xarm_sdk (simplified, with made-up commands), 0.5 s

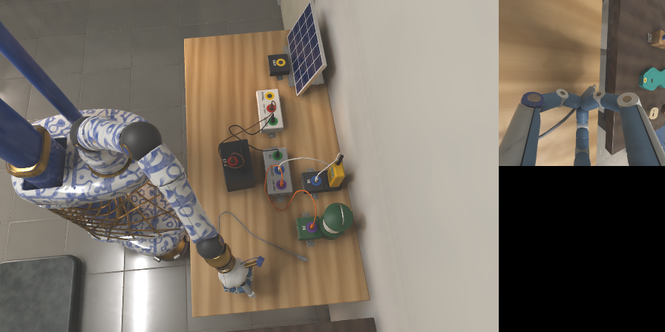R 495 -485 840, 33 -43 -84, -46 -85 25, 2, tips 0 -10 132, 6 3 129, -8 6 132. Base. Camera 519 -564 2034, 2 38 -93, 100 -10 -2
arm.set_servo_cartesian([495.3, -484.7, 839.9, 163.4, -28.8, -20.2])
arm.set_gripper_position(10)
arm.move_thumb(0.0, -10.0, 132.0)
arm.move_index(5.7, 3.3, 129.3)
arm.move_middle(-8.2, 5.7, 132.2)
base.move(0.0, 0.0, 0.0)

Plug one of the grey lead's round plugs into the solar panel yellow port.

arm.set_servo_cartesian([431.7, -364.1, 886.0, 175.6, -17.4, -35.6])
arm.set_gripper_position(0)
arm.move_thumb(0.0, -2.7, 128.3)
arm.move_index(1.1, 0.3, 126.3)
arm.move_middle(0.3, -0.3, 125.7)
base.move(0.0, 0.1, 0.0)
